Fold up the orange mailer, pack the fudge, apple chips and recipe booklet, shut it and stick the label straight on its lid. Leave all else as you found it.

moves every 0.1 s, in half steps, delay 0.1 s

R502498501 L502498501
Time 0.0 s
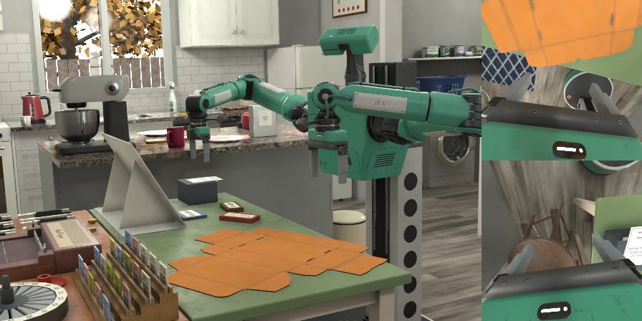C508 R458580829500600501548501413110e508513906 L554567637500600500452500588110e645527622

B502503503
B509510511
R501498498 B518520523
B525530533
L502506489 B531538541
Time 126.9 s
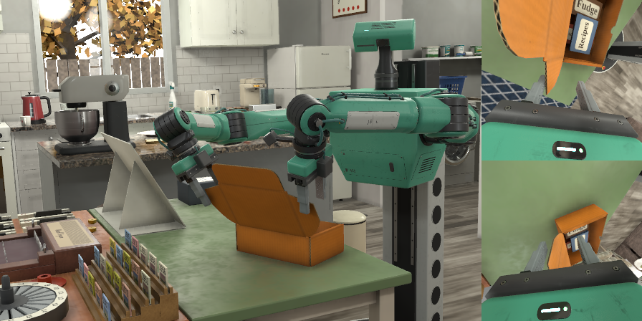C508 R482574625547588497563469571057e491538713 L536569576507594535563469571054e618524597

L503498503500500500497
R501498504500500500497
L500498502500500500497
R503498503498500500497
L501498504498500500497
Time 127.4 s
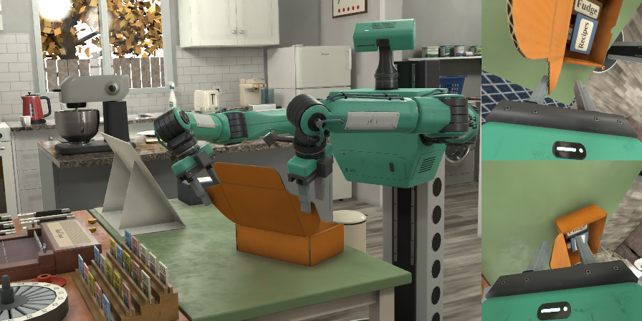C508 R482574625547588497563469571048e491538713 L536569576507593535563469571048e618524597

R501498504500500500497
L503496503500500500497
R503498503500500500497
L500498502500500500497
R501498504500500500497
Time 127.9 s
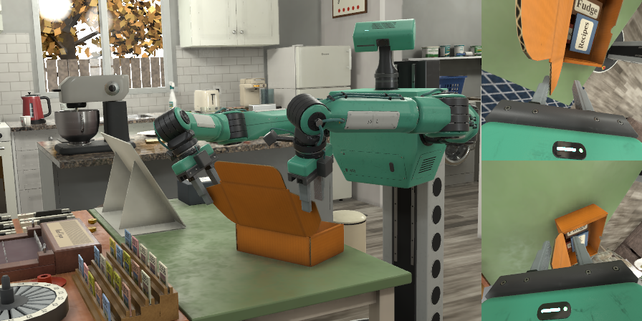C508 R482574625547588497563469571042e491538713 L536569576507594535563469571039e618524597

R501498504 L503498503500500500497
R503498503500500500497e506494492 L503498503e491502504
L503498503500500500497
R501498504500500500497
L500498502500500500497
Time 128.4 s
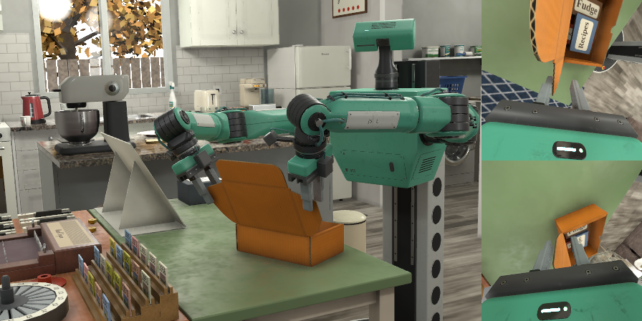C508 R482574625547588497563469571033e491537713 L536569576507594535563469571034e618524597

R503498503498500500497 L500498502
L501498504500500500497
R501498504500500500497
L503498503498500500497
R503498503500500500497 L502498501
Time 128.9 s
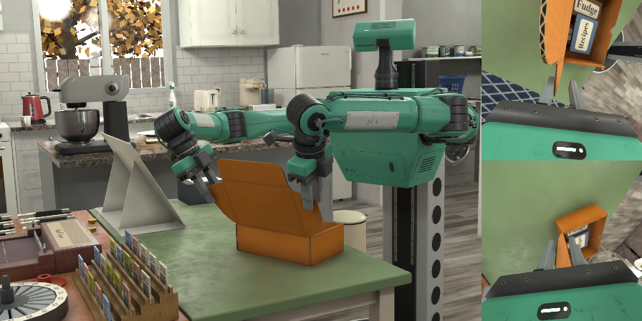C508 R482574625547588497563469571027e491537713 L536569576507594535563469571025e618524597

L500498502500500500497
R501498504500500500497
L501498504500500500497
R503498503500500500497
L503498503500500500497
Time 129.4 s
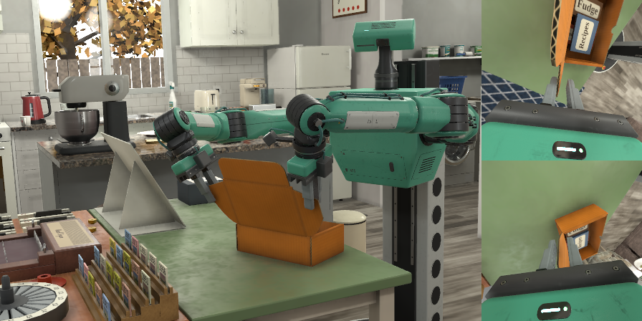C508 R482574625547588497563469571018e491537713 L536569576507594534563469571019e618524597

R503498503500500500497
L502498501500500500497
R501498504498500500497
L501498504500500500497
R501498504500500500497
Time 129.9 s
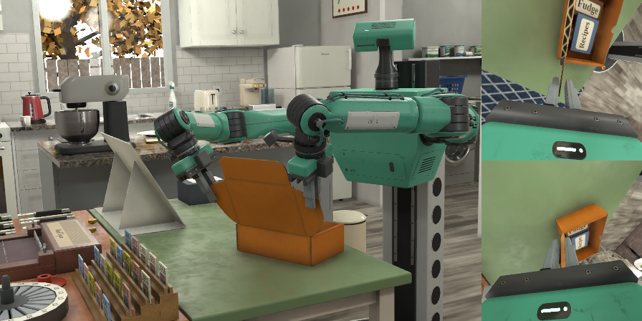C508 R482574625547588496563469571012e491537713 L536569576507594535563469571009e618524597

R503498503 L501496504500500500497
R503498503500500500497
L500498502499500502497
hold
R503498503500504502500 L503500503498496500500
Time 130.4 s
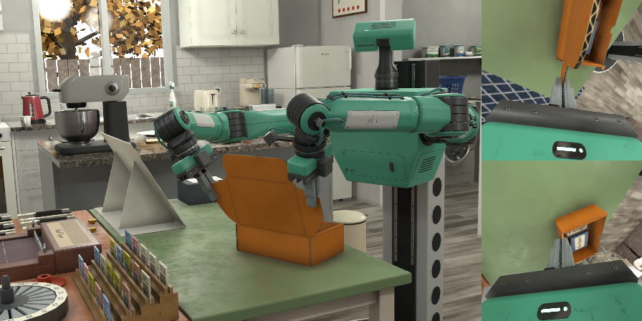C508 R482574625547588497563469571002e491537713 L536569576507594534563469571002e618524597

R511494510502524508500 L507496513493474498506
R521490518504544516500 L514494523485452496500
R532488521501558520500e448496583 L518494533479438497500e569480479
R538488522499568521500e454486581 L518494539477428499500e570474483
R544490522497574523500 L517498545476420502500e567472488
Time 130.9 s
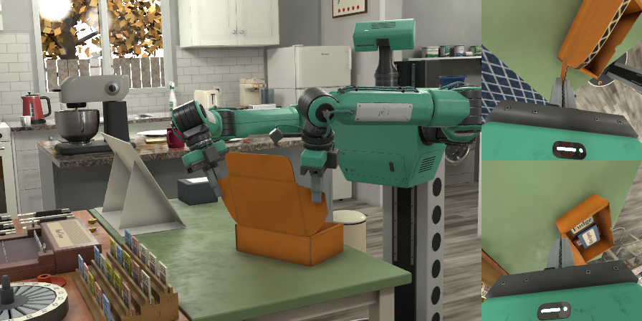C508 R486573629532593483587478544002e482537727 L539567580499597523531478593002e629521593

R548492519495576524500 L514500548474420504500e558472494
R549498515489576521500 L512504549476422510500e545474497
R547502509484574520500 L507508548477424514500e537474501
R547506505479572517500 L507514548476426520500e532474503
R546510503475570516500 L505518546476430526500
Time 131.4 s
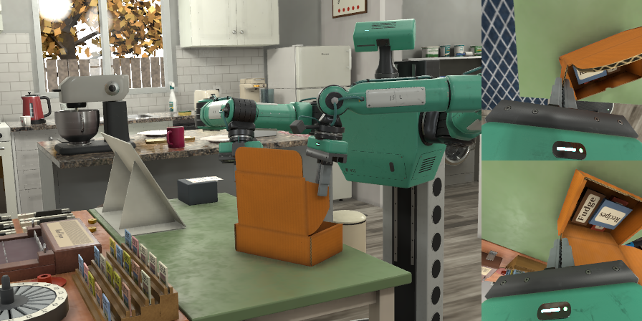C508 R499574634491593464597500475002e476529741 L543567592484598493460499591002e645512592

R545514506469562518500 L508524543475440533500
R541520507464554521500 L510530541474452535500
R533528508457538525500 L515538537470470536500
R522536513455516534500 L520544532464488538500
R516538515458502537500 L521546526461500534500
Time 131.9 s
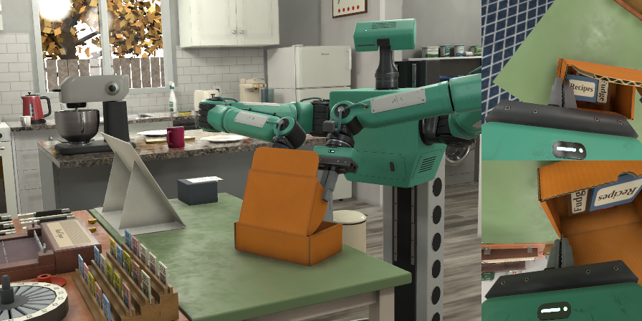C508 R509580636452570447574500433002e478529737 L546574602462581456424500565002e651509592

R512536514463496536500 L517542521465504527506e494536491
R506524509476494526500 L512530514475504516500e488526495
R503510503489496513500 L506516509489502507500
R502498500
hold
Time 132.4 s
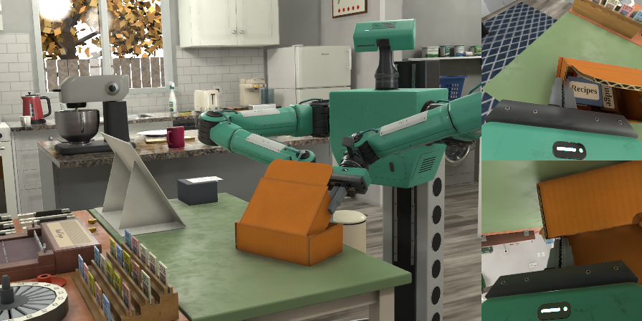C508 R510587638441543432576500435002e477540736 L549581606447560440425501567002e651516590

hold
hold
hold
L500502502501500498515
hold
hold
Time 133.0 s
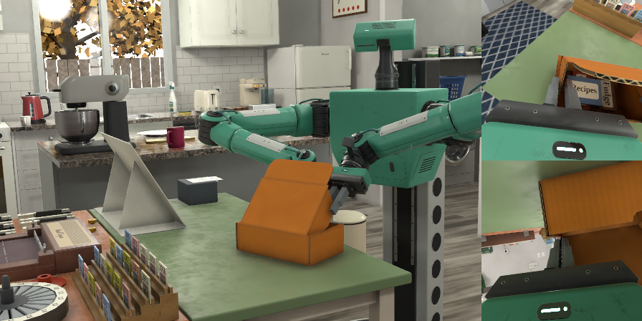C508 R511587638441543432576501435002e478540736 L549581606447560440425501567017e651516590

L500498502
L506490509
L516478523500498502500
L527464535
L534454539e512470507
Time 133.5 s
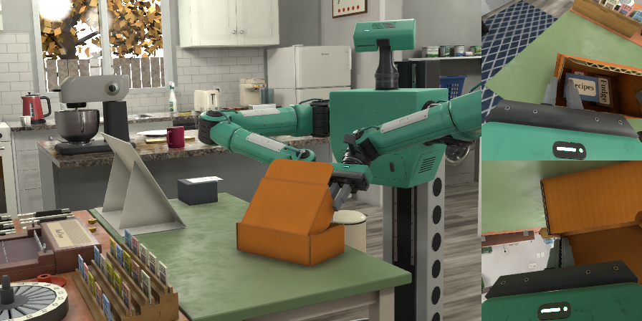C508 R511587638441544432576501435002e477540736 L551578609447561440425500566017e652515590

L531456534e514470507
L524466521
L528474495
R500498502 L540472470
L537468456502510493500
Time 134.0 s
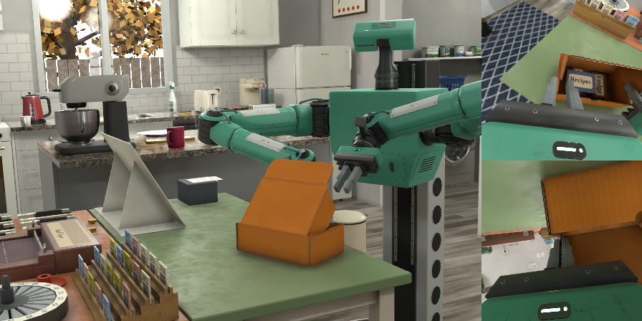C508 R510587638441544432576501435002e477539736 L559569612448561440425500566017e658510591

L515466459504528481500
L490466467502546467500e555476515
L473466474502558458500e522466515
L464464478504564456500
L464464480503568454500
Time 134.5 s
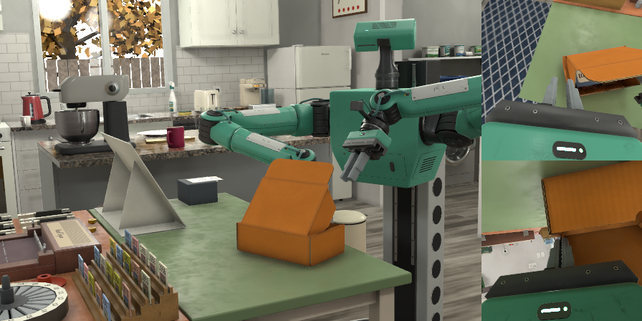C508 R511587638441544432576501435002e477539736 L559560602448576462456514589017e676506594

L463466484503568454540
L460470495504566456540
L450478516502566456534
L436486542501566454500e365474512
L426492559503566454500e345476523
